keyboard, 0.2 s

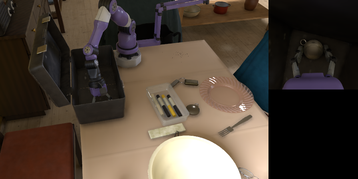R -131 746 677, 20 91 -35, -88 0 -48, 58. Camera 763, 0 68 73, 100 0 0

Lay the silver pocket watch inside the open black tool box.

> z20
